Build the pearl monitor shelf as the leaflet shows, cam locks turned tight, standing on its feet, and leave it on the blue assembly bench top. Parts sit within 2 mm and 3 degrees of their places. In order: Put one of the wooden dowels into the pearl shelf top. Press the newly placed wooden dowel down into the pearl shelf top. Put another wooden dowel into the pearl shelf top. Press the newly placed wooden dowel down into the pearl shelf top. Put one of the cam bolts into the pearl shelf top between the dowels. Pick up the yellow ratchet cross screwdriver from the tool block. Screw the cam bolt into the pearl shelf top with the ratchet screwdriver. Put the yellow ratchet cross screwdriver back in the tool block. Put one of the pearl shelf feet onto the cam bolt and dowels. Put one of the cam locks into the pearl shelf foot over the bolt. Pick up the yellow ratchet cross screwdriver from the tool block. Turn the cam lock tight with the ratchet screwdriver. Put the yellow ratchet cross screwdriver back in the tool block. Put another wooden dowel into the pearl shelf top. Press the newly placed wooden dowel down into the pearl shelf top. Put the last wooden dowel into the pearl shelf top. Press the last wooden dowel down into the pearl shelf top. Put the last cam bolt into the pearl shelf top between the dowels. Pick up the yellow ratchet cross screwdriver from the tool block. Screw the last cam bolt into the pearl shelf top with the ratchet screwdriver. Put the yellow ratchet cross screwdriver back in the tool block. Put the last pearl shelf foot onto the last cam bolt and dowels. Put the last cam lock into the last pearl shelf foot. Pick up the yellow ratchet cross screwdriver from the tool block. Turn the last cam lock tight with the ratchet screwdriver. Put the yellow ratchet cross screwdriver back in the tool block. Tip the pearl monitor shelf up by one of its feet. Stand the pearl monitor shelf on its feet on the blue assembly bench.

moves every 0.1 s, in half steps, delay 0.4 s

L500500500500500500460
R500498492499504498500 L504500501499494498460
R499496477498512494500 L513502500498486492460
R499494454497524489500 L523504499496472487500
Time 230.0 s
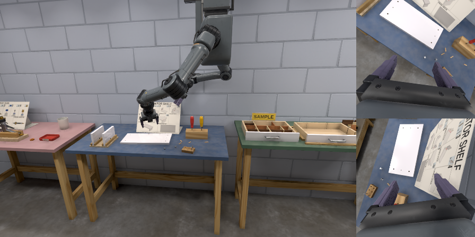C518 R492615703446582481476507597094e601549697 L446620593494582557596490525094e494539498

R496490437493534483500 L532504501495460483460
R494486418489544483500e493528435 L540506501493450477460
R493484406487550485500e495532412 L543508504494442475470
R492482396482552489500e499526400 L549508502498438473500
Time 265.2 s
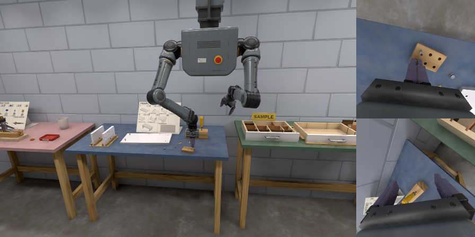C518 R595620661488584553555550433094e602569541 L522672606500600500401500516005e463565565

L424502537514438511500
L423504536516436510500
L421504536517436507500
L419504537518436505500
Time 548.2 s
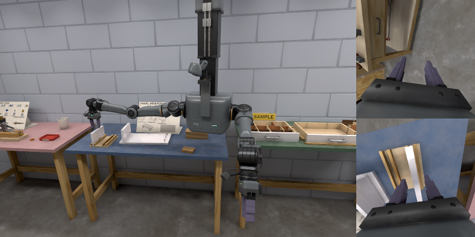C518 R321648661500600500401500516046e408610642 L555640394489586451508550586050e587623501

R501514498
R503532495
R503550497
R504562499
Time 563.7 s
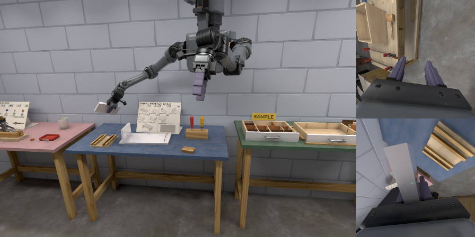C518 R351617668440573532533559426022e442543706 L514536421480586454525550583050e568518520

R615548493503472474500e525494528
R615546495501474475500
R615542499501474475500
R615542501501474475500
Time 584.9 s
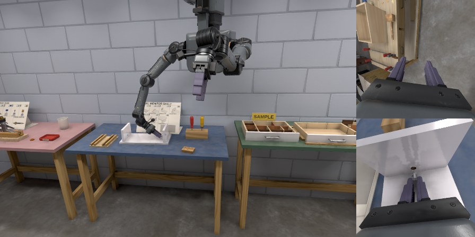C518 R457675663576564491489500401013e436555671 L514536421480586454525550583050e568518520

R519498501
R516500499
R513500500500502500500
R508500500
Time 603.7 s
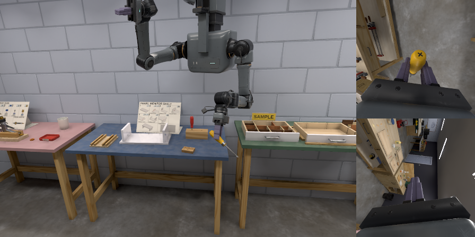C518 R432455506442519421511406469000e447512598 L545609495482590461541543580030e608583586

B503513450
B503514445
B503515441
B503516437
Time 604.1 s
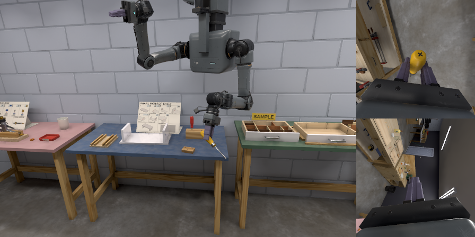C518 R421455519433519428507406468000e446512607 L531609494477590463551543575030e605583578

B503517434
B503518431
B504519427
B505520424
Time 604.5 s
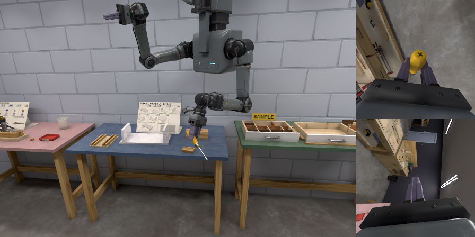C518 R407455540421519441501406467000e447512622 L512609496471590468563543565030e599583566

B505520423
B504520421
B504521419
B505521418
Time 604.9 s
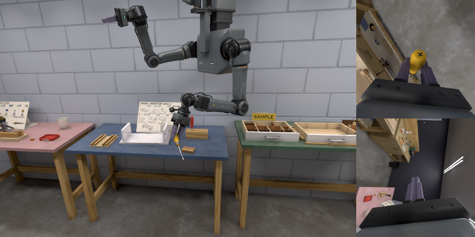C518 R395455569411519460494406468000e452512639 L488609503465590475575543549030e589583552

B505522417
B505522416
B505522415
B505521416
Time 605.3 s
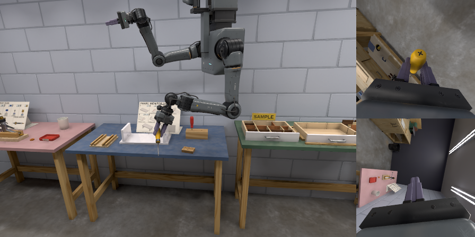C518 R390455603403519483486406470000e463512658 L464609517460590484585543529028e573583540

B505521417
B505521417
B504521418
B504521419
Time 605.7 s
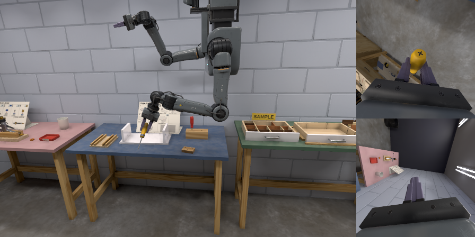C518 R394455640402519509479406475000e478512674 L442609538457590495590543506028e555583531

B504521421
B505520424
B504519426
B504518429
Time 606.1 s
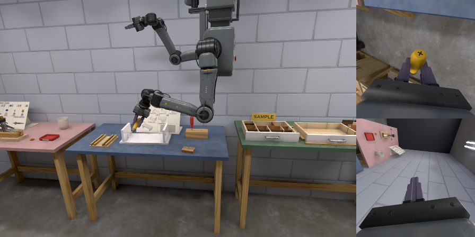C518 R407455674408519533473406481000e497512685 L428609563457590506589543483028e535583528

B504517432
B504517436
B503516439
B502515443
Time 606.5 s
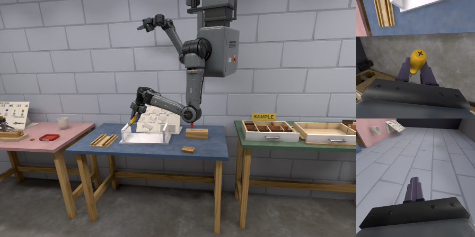C518 R426455701418519554470406487000e516512691 L420609588460590516582543463028e516583529

B502514447
B503513451
B503511456
B502510461
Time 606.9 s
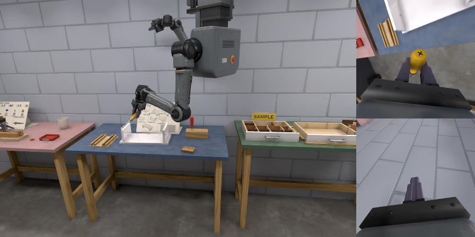C518 R446455720430519569468406494000e533512692 L418609610464590524573543448028e500583534

B501509466
B501508470
B501506475
B501505481
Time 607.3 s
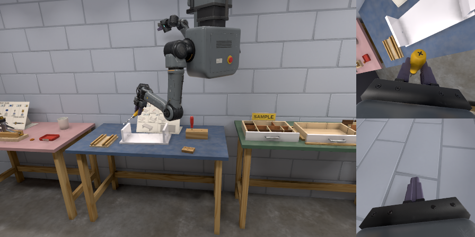C518 R463455731441519578467406498000e546512691 L420609627468590529565543438028e489583540

B501503487
B500502492
hold
hold
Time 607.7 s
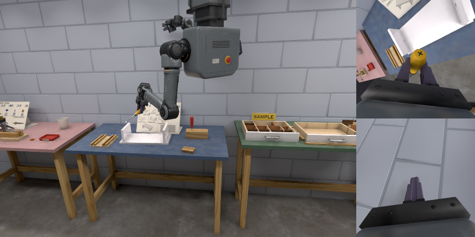C518 R474455737448519583467406501000e554512689 L422609636470590531559543432028e483583544

hold
hold
hold
L500500500
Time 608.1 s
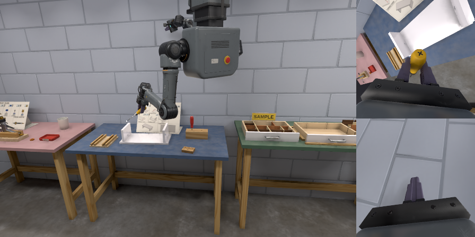C518 R477455738450519584467406502000e556512689 L423609638471590532558543431028e482583546

R500508500e500508500 L500508500e500508500
R500522500e500522500 L500522500e500522500
R500536500e500536500 L500534500e500536500
R500544500e502544501 L500544500e499542498
R500554500e506550500 L500554500e496542493
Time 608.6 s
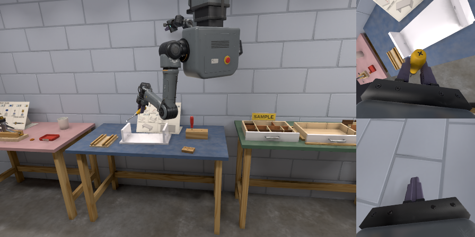C518 R477455738450519584467406502000e556512689 L423609638471590532558543431028e482583545

R500548500e504546501 L500548500e496540495
R500540500e500540500 L502538499e500540500
R500540500e500540500 L500538500e500540500
R500540500e500540500 L500540500e500540500
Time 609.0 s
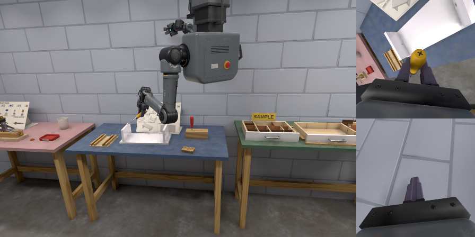C518 R477464738450519584467406502000e557520689 L423618638471590532558543431028e482590545

R500538500e500540500 L500538500e502540501
R500538500e500538500 L500538500e501540502
R500540500e500540500 L500540500e500540500
R500538500e498540501 L500538500e500540500
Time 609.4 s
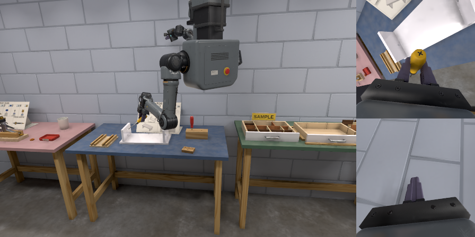C518 R477474738450519584467406502000e557529689 L423628638471590532558543431028e481599544

R500534500e496536499 L502534499e503540503
R500524500e494528500 L500522500e504538507
L498510501
hold
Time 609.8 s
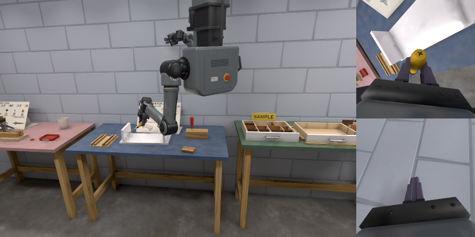C518 R477483738450519584467406502000e557538689 L423637638471590532558543431028e481608544

hold
hold
hold
R484512494504494493540
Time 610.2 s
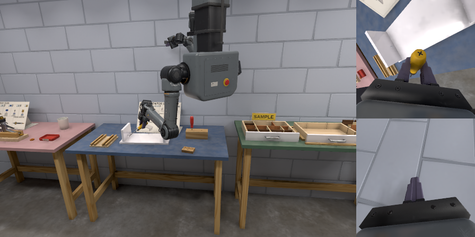C518 R477486738450519584467406502000e556544689 L423641638471590532558543431028e482615546

R464526486507488483540
R443542475513480473540
R423554467519472465540
R415564461521466460540e498492499
